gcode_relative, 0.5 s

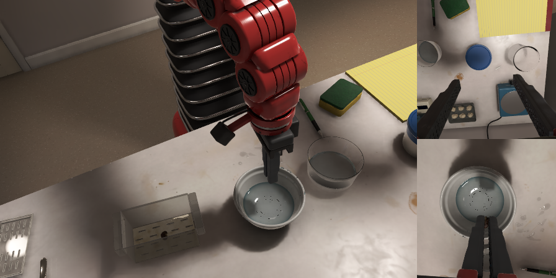R 691 -177 102, 4 1 -100, -99 10 -3, 6. L 700 223 350, 0 0 -100, 0 100 0, 80. Camera 989 -363 619, -63 17 -76, 38 92 -11

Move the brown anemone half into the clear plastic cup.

T1 G91 G1 X-9.3 Y91.7 Z-5.1 A-1.2 B-3.6 C0.0 S7.8
T2 G91 G1 X0.0 Y-0.1 Z0.0
